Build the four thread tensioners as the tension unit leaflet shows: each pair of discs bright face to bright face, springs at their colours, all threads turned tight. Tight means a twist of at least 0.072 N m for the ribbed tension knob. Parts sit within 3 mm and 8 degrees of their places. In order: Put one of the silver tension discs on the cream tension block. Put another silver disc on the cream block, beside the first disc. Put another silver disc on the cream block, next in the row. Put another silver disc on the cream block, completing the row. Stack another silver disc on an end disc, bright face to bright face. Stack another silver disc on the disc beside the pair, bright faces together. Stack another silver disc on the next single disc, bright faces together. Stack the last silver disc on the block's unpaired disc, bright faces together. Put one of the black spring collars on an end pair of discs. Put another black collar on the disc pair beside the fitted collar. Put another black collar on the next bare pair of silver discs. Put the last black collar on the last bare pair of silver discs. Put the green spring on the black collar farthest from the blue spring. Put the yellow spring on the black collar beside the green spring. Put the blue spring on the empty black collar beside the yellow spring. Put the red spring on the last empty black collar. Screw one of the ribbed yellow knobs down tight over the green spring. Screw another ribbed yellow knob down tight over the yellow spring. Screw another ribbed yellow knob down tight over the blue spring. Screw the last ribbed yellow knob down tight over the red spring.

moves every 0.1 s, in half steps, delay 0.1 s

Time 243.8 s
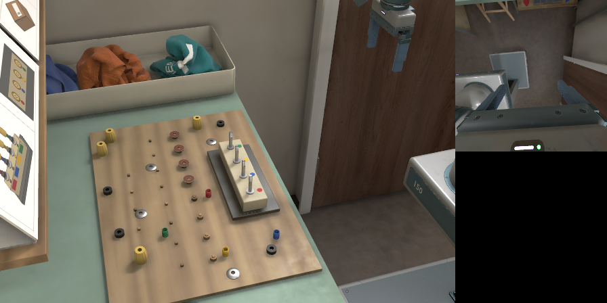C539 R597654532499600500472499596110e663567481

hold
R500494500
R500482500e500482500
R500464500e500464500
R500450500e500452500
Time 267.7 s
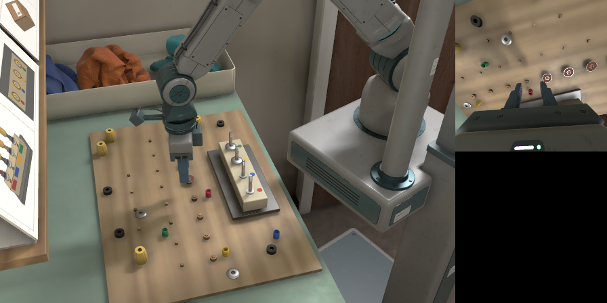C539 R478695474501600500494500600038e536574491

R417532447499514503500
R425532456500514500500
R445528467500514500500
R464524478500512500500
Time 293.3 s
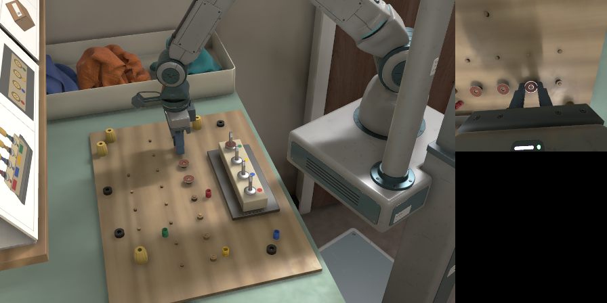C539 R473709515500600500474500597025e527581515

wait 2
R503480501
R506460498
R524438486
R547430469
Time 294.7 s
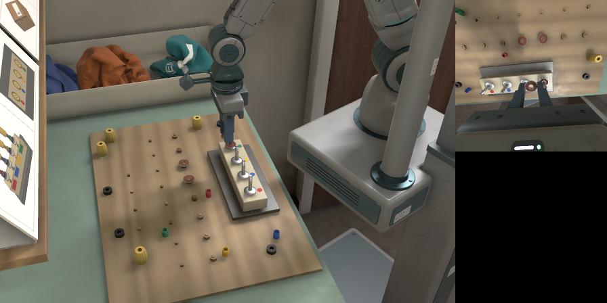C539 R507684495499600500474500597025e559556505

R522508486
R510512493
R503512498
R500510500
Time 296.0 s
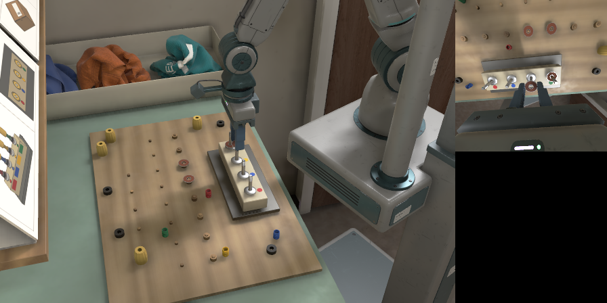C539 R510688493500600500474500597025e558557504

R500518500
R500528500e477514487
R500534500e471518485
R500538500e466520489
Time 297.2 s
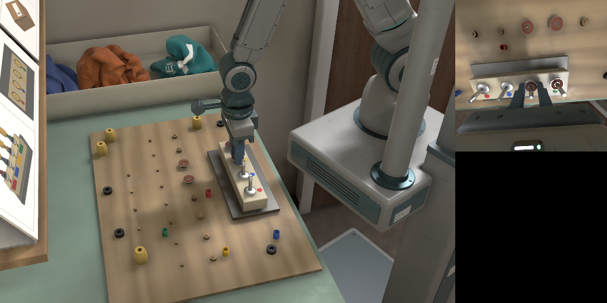C539 R510698493500600500474500597025e549562501

R501500502500500500510
hold
hold
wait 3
R500478500
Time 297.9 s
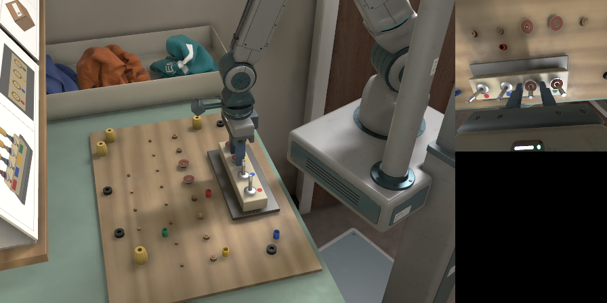C539 R510699493500600500474500597035e549562501

R497456499500500500503
R493436500
R483436504
R457462512
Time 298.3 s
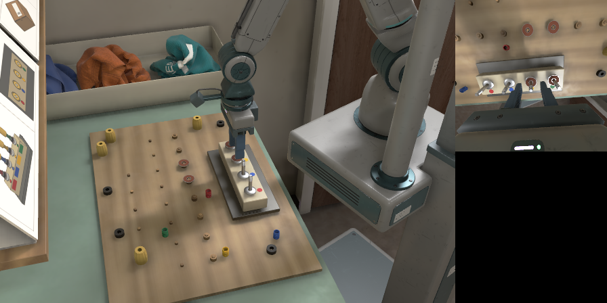C539 R509689493500600500474500597038e557557503

R430498518
R409532522
R400548523
R403558524
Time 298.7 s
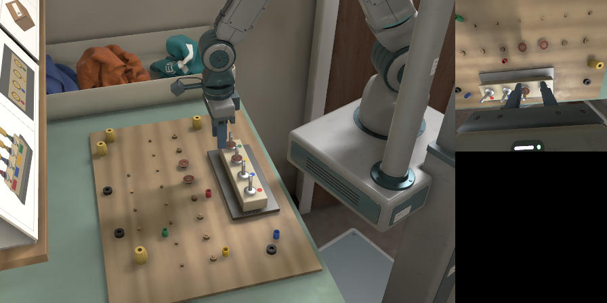C539 R494690497500600500474500597038e546564504

R412560522
R436554516
R462544508
R485530503
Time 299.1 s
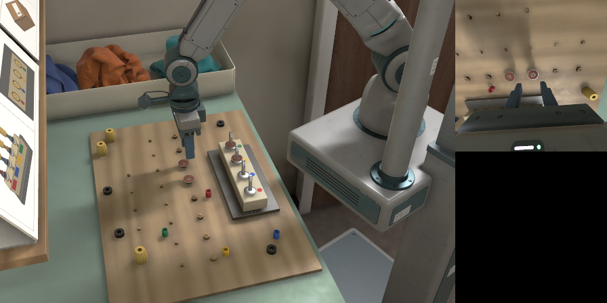C539 R479701501501600501474500597038e532575506

R496518501
R500508500
hold
hold
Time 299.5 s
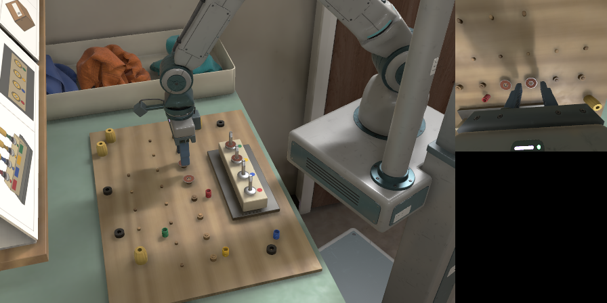C539 R477704501500600501474500597038e531576506

hold
R500510500
R500522500
R500524500
R498516501498500501500
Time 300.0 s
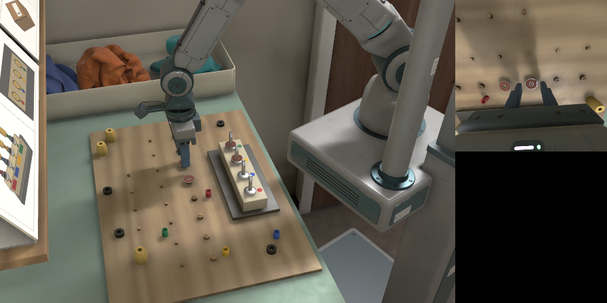C539 R477707501500600501474500597038e529578506

R501508502
hold
hold
R499498498500500500482
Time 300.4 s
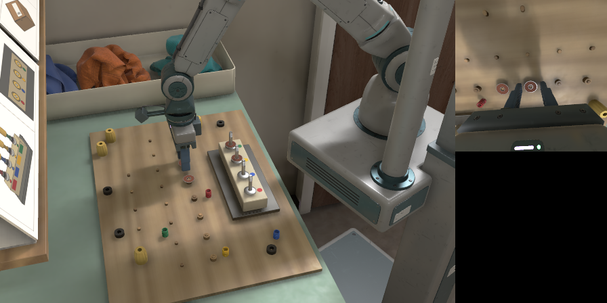C539 R477709501500600500474500597038e528579506

R500500500
R500500500
hold
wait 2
R500482500
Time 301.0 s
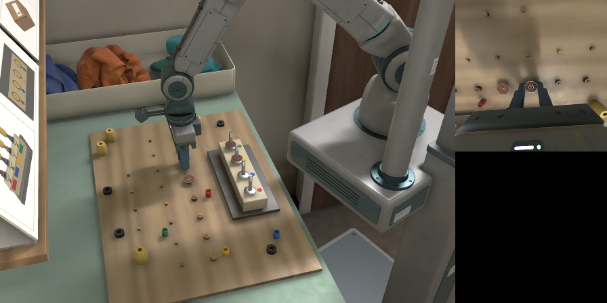C539 R477709501500600500474500597025e528579506

R505460497
R524438486
R549430472
R571434458
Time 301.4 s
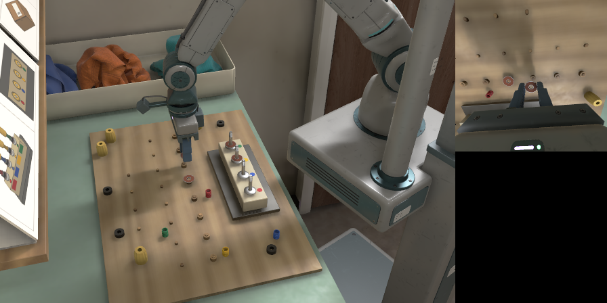C539 R482698498499600500474500597025e536571505

R583446452
R590454448
R590456448
R585462451
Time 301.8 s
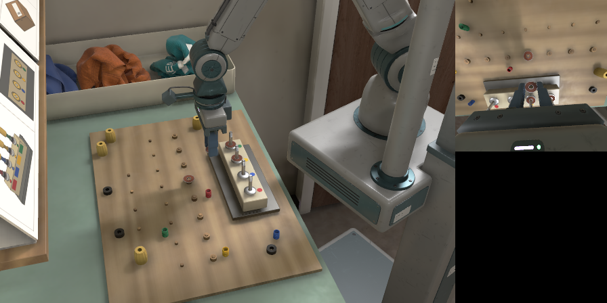C539 R499688488499600500474500597025e552560501

R575472458
R558486469
R541498478
R523508487
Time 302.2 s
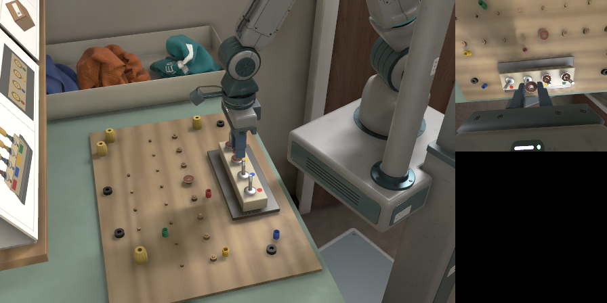C539 R512684481500600500474500597025e561555499

R510512493
R503512498
R502510499
hold
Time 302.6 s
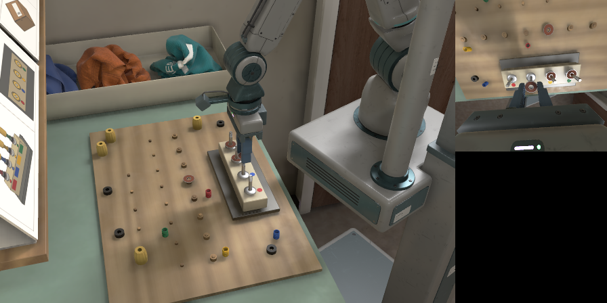C539 R513687480500600499474501597025e560556498

hold
hold
R500504500
R500508500
R500512500
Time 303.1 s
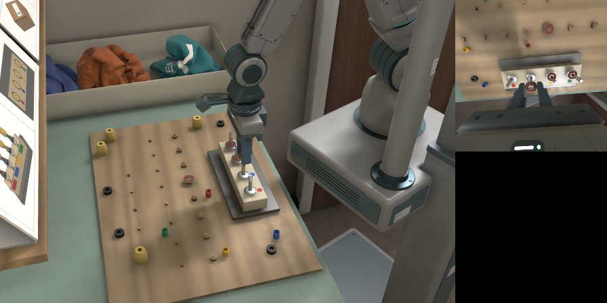C539 R513687480500600499474501597025e560556498

R500512500
R500518500
R500526500
R500536500
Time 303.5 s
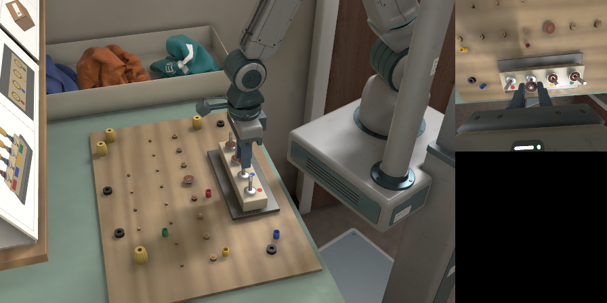C539 R513692480500600499474501597025e556558497

R498538501
R500532500
R500522500
R500512500
